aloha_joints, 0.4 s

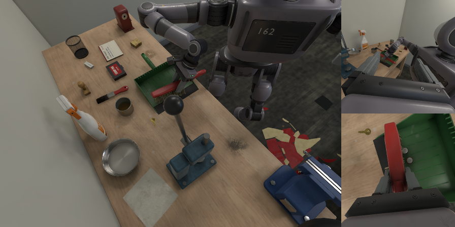R joints 103 82 -104 141 -116 99 110, 332 -387 50, 28 -38 -88, -80 -60 1, 40. L joints 68 31 -28 99 -46 74 -33, 375 71 359, -30 -95 -7, -95 30 2, 94. Torso joints 336. Camera 811 -291 692, -45 -13 -88, -18 98 -6
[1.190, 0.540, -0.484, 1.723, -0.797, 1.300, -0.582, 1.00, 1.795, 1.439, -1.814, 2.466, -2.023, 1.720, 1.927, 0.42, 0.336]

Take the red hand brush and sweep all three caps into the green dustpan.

[1.189, 0.541, -0.483, 1.723, -0.796, 1.300, -0.583, 1.00, 1.815, 1.489, -1.777, 2.465, -1.982, 1.785, 1.942, 0.32, 0.336]
